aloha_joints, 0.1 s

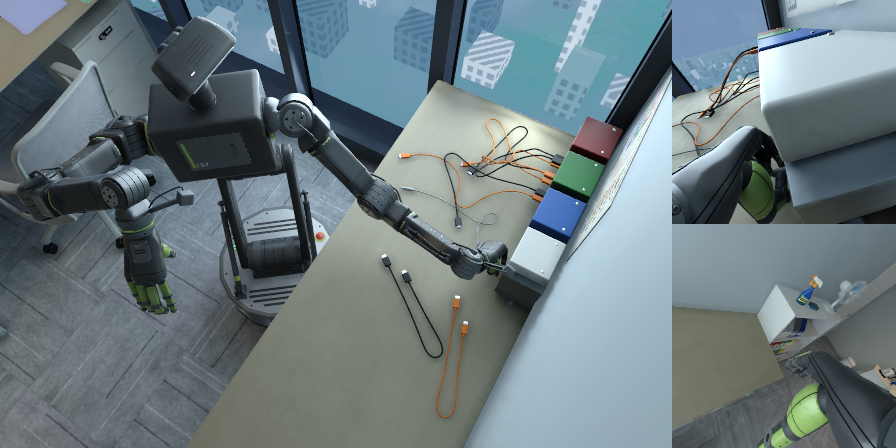R joints 123 19 -77 79 -96 101 -121, 500 -53 525, 0 0 -100, 100 0 0, 96, tips 15 -12 123, 21 106 124, 4 106 125, -13 107 122, -28 104 102. L joints 38 34 29 41 -37 -81 116, 381 741 28, 21 35 -91, 85 -53 -1, 0, tips 12 -37 105, 18 -56 109, 6 -45 63, -10 -44 56, -22 -42 51. Torso joints 474. Base. Camera 924 322 1526, -45 -3 -89, 10 99 -8
[0.655, 0.596, 0.505, 0.719, -0.652, -1.409, 2.033, 0.00, 0.012, -0.037, 0.105, 0.018, -0.056, 0.109, 0.006, -0.045, 0.063, -0.010, -0.044, 0.056, -0.022, -0.042, 0.051, 2.139, 0.331, -1.344, 1.385, -1.681, 1.755, -2.107, 1.00, 0.015, -0.012, 0.123, 0.021, 0.106, 0.124, 0.004, 0.106, 0.125, -0.013, 0.107, 0.122, -0.028, 0.104, 0.102, 0.474, 0.000, 0.000, 0.000]

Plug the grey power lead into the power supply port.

[0.701, 0.613, 0.486, 0.637, -0.665, -1.367, 2.059, 0.00, 0.021, -0.060, 0.090, 0.025, -0.031, 0.090, 0.006, -0.045, 0.063, -0.011, -0.043, 0.056, -0.022, -0.041, 0.051, 2.139, 0.324, -1.346, 1.377, -1.682, 1.753, -2.109, 1.00, 0.015, -0.012, 0.123, 0.021, 0.106, 0.124, 0.004, 0.106, 0.125, -0.013, 0.107, 0.122, -0.028, 0.104, 0.102, 0.474, 0.000, 0.000, 0.000]
